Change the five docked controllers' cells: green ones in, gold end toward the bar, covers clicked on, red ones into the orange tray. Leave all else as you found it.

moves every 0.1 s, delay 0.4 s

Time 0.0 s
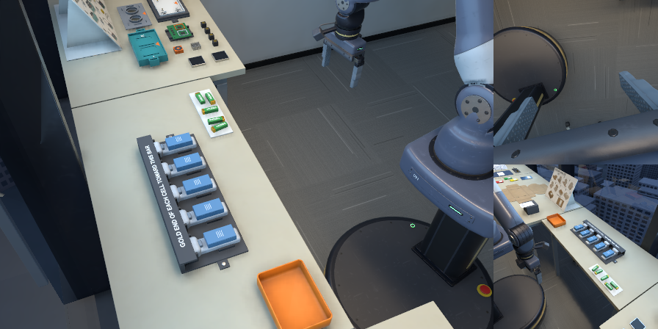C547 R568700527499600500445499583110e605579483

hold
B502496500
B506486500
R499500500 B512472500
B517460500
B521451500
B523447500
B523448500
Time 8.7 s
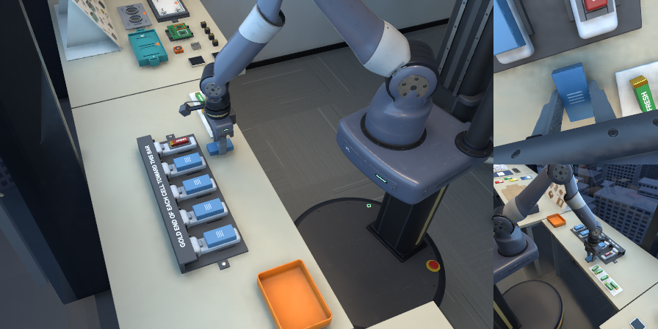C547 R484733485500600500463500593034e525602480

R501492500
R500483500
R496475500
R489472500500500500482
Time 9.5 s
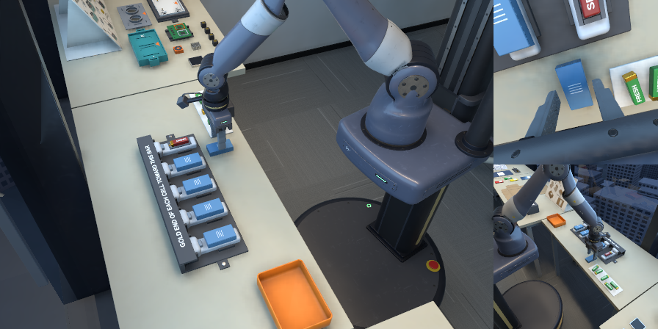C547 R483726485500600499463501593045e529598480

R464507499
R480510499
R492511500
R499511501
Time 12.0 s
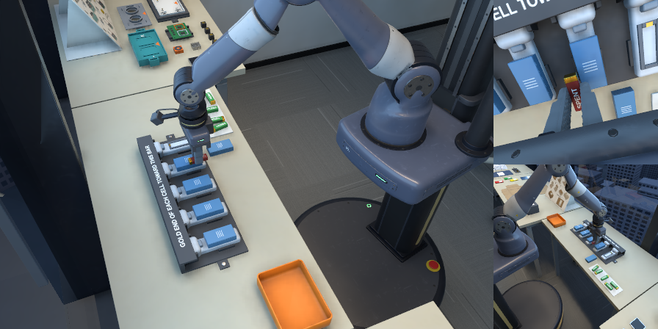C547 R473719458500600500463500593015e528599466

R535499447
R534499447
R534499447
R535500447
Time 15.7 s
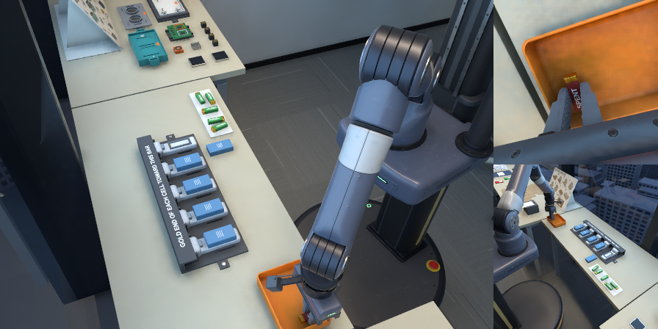C547 R537731360500600500463500593015e561606406

R500490501
R500481503
R498475509
R494475517500500500539
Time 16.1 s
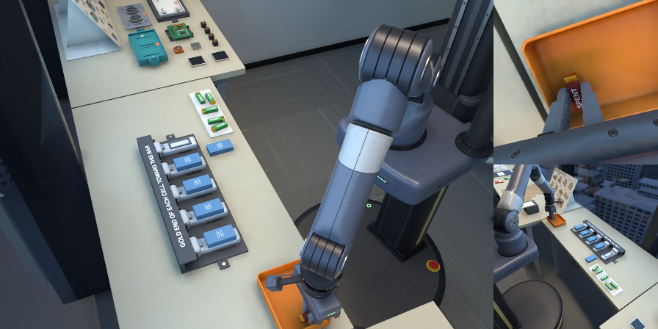C547 R537731360500600500463500593021e561606406

R487482534
R481492550
R478497558
R478499559
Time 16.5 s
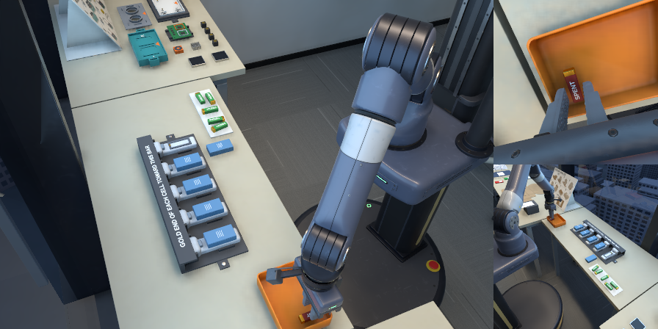C547 R537726361500600500463500593022e562602410

R478499560500499500500
R478499561
R478499560501499500500
R478499558501499500500
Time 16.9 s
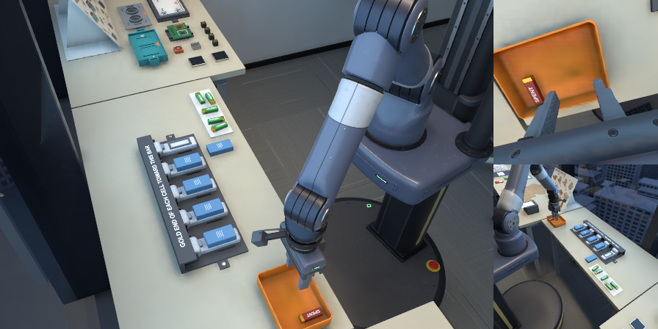C547 R530720377500600500463500593047e558594421

R478500559
R478500560500499500500
R478500560
R477499559
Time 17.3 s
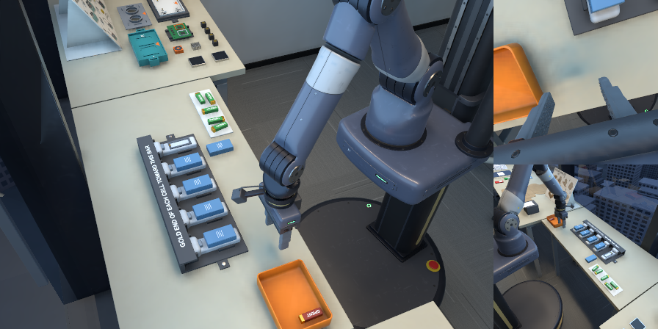C547 R519720406500600499462500592061e551589434

R477499559501499500500
R477500559
R477500559
R477500559500499500500
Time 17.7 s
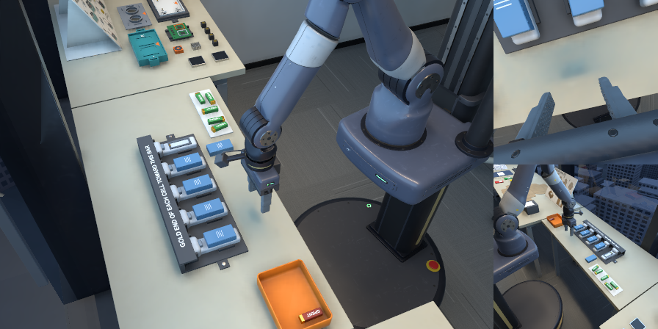C547 R510720428500600499460501592061e544587449

R477500559
R477500559501499501500
R477500560501499501500
R477500559501499500500
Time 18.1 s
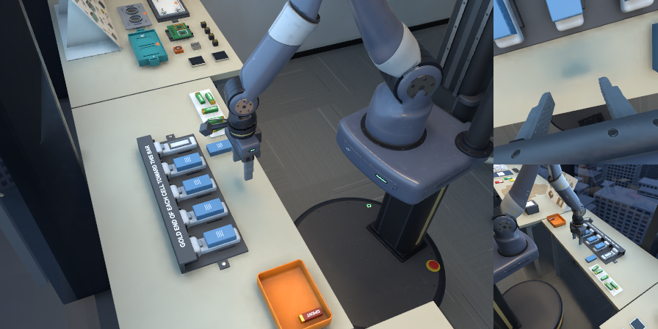C547 R499720457500600500459501591061e539588464

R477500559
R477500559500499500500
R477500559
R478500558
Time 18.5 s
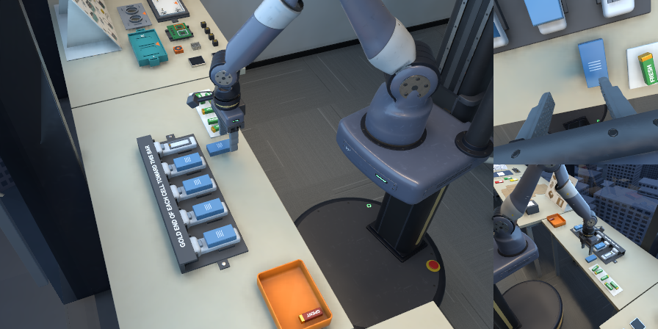C547 R489720482500600499458501591061e535591478

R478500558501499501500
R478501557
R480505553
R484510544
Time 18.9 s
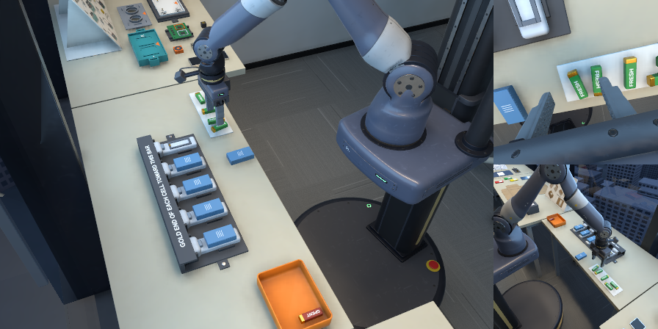C547 R479720508500600499457501590061e531598493

R490513527
R496514511
R500509501
hold
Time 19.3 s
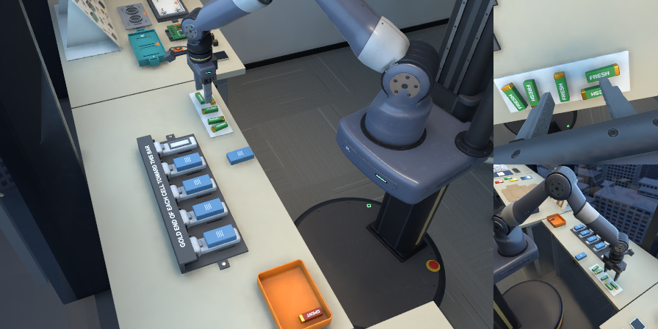C547 R469721533500600499456501590061e527609505

R500499499
hold
hold
R500503499
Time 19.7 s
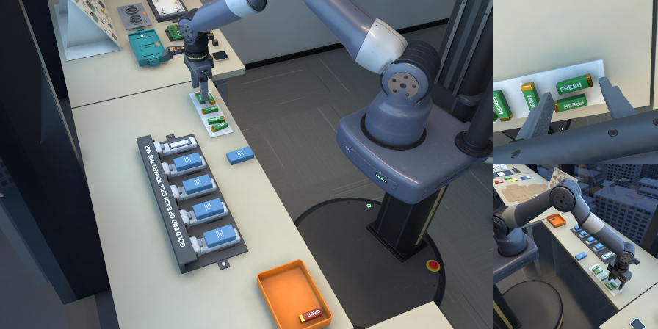C547 R466727540500600500456500590061e525616510

R499507498
R499509498
R500509499
R501506500
R501502500
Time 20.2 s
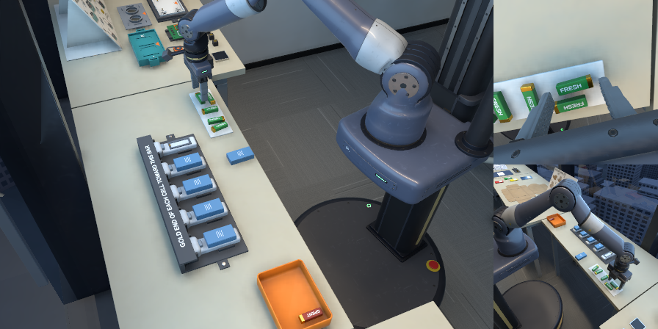C547 R466727540500600500456500590061e525616510

hold
R501500499500500500485
hold
R500499500
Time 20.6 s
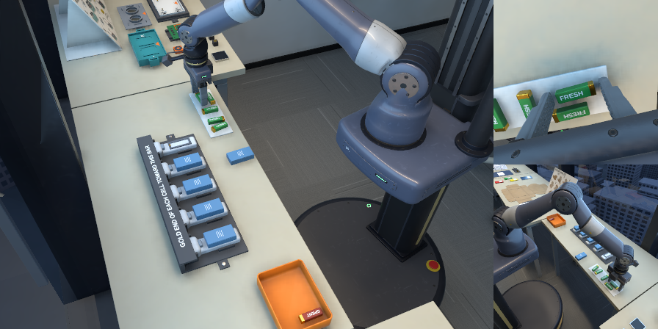C547 R466731540500600500456500590061e523619510

hold
hold
R499497498
R496496497
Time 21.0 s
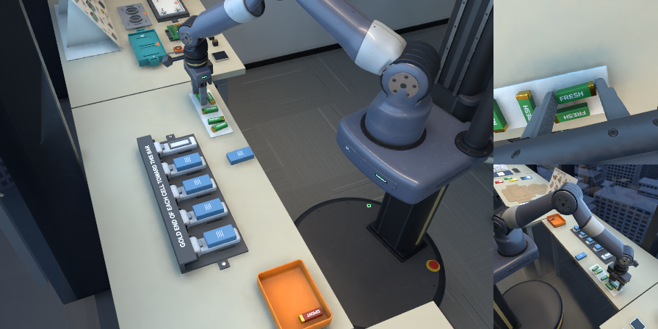C547 R466731539500600500456500590050e523619510

R496498497
R498502498
hold
R501500500500500500510
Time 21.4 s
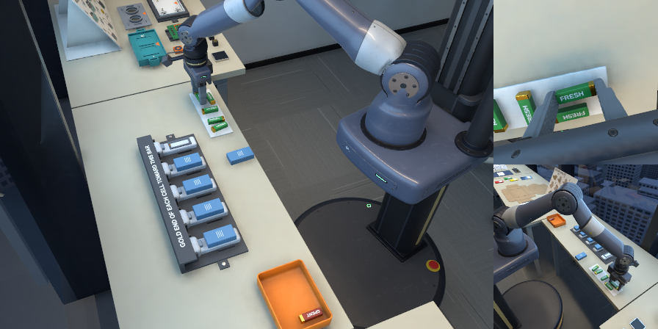C547 R465731540500600500456500590049e523619510

R501499500500500500507
hold
hold
R501498500
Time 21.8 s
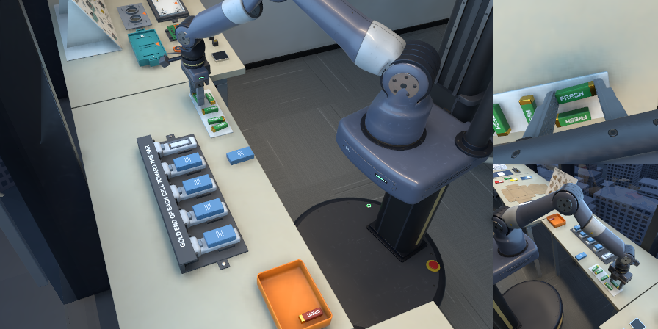C547 R464731539500600500456500590049e522620509

R501493500
R501487500500500500469
R501488499500502500500
R500493499500506500500
R500497499501519500500
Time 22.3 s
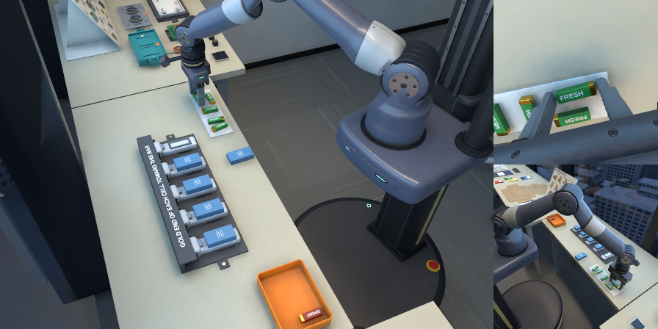C547 R464731539500600500456500590056e522620510

R501498500501532500500
R501499500500542500500
R501499500500547500500
R501499500500550500500
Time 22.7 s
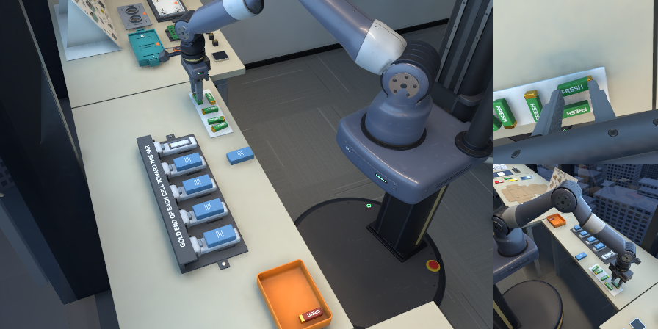C547 R464727539500600500460500591030e523617509

R501498499501550500500
R501499499501550500500
R500499499500547500500
R500499500500536500500
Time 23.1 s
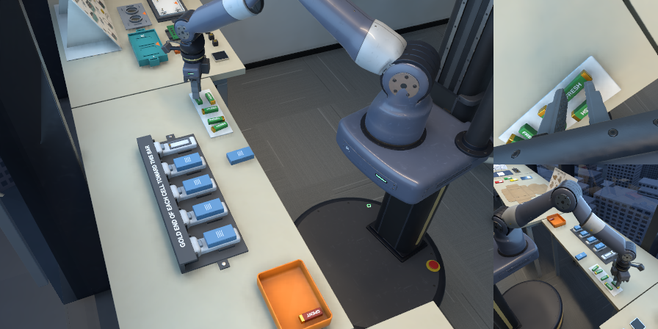C547 R464727539500600500516500599025e524617509

R501499500500523500500
R501499500500511500500
hold
hold
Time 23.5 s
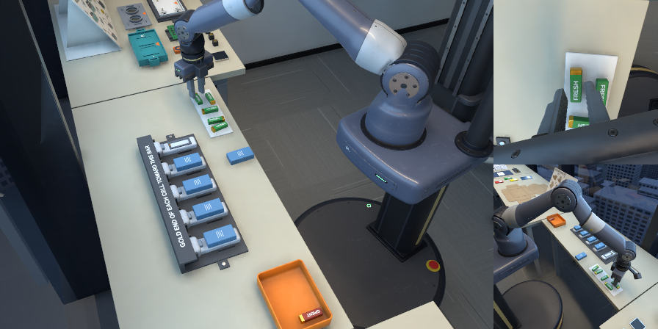C547 R464726539500600500578500562025e524617509

hold
hold
R501499499
R501499498
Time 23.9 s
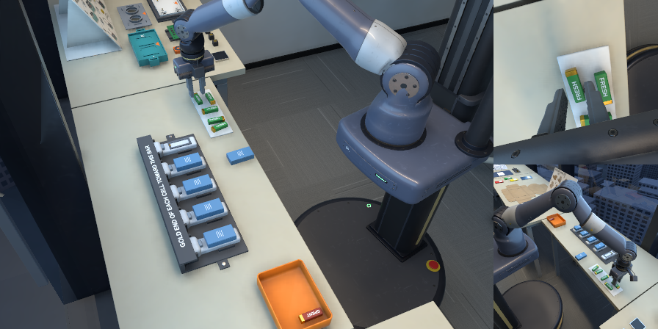C547 R464726539500600500590500544025e524617509

R501499497
R501500498
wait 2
R501503501
R501507501500501501500
R501509501
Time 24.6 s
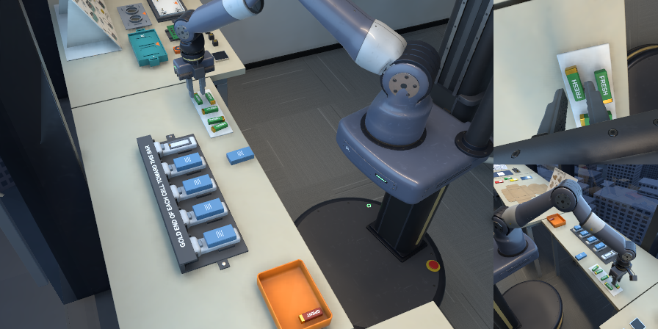C547 R464726538500600500590500544025e524617509

R501509500
R500506500
R500502500500500500485
R501500499
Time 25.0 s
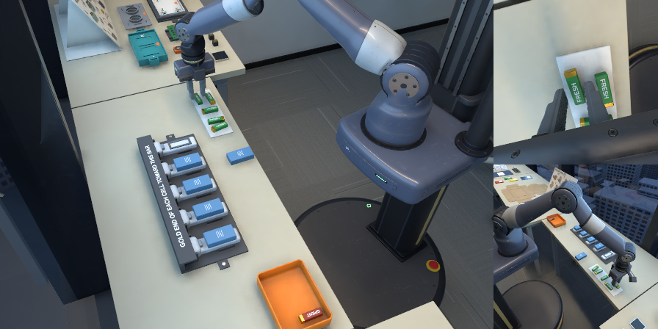C547 R464729539500600500590500544025e523618509

hold
hold
R501498500
R501491500
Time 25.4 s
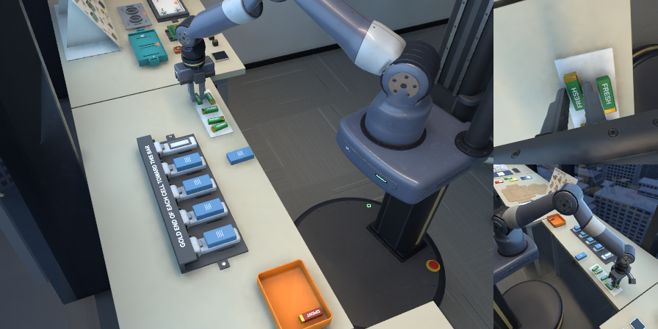C547 R464731539500600500590500544016e522620510

R500482499
R499474493501498500500
R498471484500494500500
R496478467500482500500
R493489452500470500500
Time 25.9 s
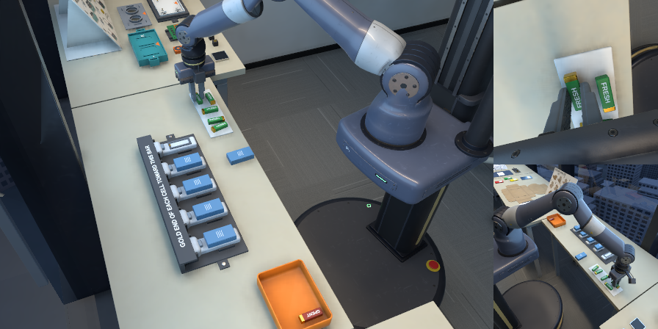C547 R464730539500600500590500544015e523619509

R491497443500460499500
R491499441500455500500
R491500442499453500500
R491499442499452500500
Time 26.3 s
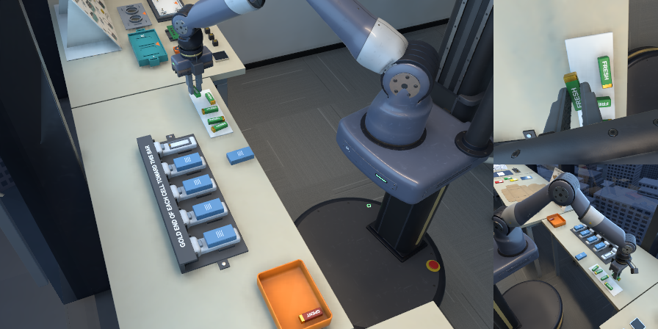C547 R463719531500600500584500555015e525611504

R492500445499452500500
R493502452500455500500
R496505468500466500500
R498507483499479500500
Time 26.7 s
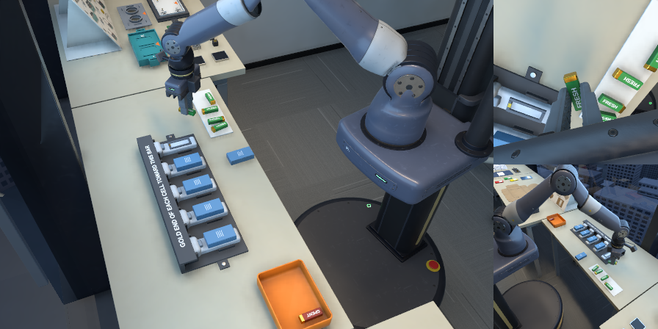C547 R459719507500600500534500594015e523608491

R500505493499489500500
hold
hold
hold
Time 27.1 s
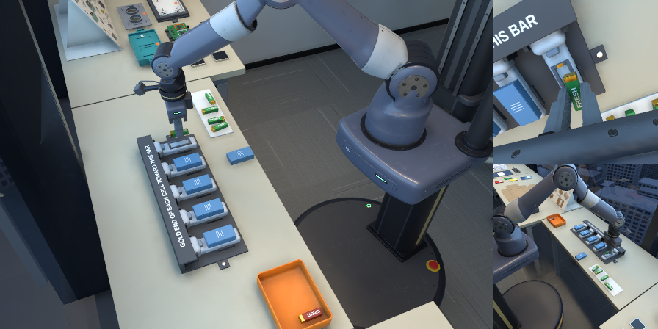C547 R456720486500600501472499596015e521608480

hold
R500499501
hold
R501499501
hold
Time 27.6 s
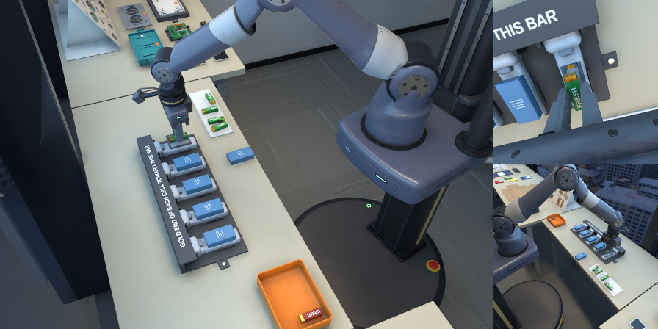C547 R456722485500600500462500593015e520609479

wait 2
R501505500
R501509500
R501509500
R501506500
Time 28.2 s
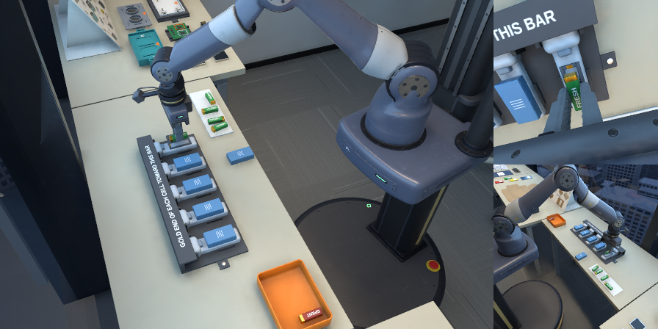C547 R456722485500600500463500593015e520609479

R501505500
R501504500
hold
hold
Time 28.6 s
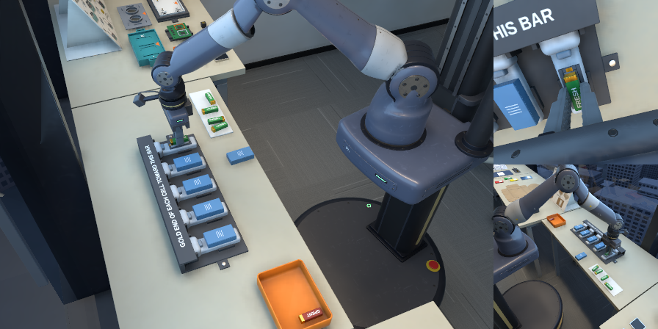C547 R456725485500600500463500593015e519611479

R501500500500500500510
R501500500500500500509
hold
hold
R501498500
